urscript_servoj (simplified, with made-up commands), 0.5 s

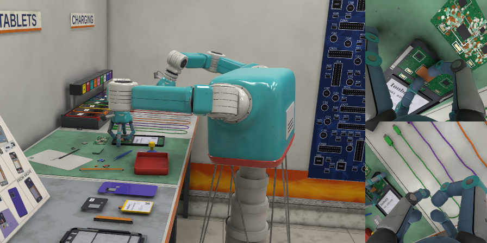R joints 88 58 -64 118 81 -84 -121, 468 -150 915, 33 12 -94, -88 -33 -35, 6, tips 0 0 123, 19 0 91, 0 19 91, -19 0 91. L joints 89 33 -76 80 -90 86 87, 517 85 809, -1 0 -100, 93 38 -1, 13, tips 0 13 112, 89 0 114, 0 -13 111, -89 0 114. Torso joints 320. Base. Camera -283 1464 1303, 35 -90 -25, -93 -38 4
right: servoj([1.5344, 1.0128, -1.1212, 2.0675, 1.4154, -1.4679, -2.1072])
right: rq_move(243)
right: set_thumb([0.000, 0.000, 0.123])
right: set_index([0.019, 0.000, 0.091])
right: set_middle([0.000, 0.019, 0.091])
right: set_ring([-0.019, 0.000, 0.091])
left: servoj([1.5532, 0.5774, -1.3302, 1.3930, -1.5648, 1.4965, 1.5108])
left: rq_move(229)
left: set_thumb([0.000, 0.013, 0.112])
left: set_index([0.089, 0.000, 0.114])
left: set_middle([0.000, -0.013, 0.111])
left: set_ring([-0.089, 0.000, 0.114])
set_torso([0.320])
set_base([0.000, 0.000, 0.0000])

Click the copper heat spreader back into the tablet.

right: rq_move(242)
right: set_index([0.019, 0.000, 0.092])
right: set_middle([0.000, 0.020, 0.091])
right: set_ring([-0.019, 0.000, 0.092])
left: servoj([1.5470, 0.5744, -1.3337, 1.3911, -1.5700, 1.4896, 1.5100])
left: rq_move(222)
left: set_thumb([0.000, 0.016, 0.111])
left: set_middle([0.000, -0.016, 0.111])
left: set_ring([-0.090, 0.000, 0.114])
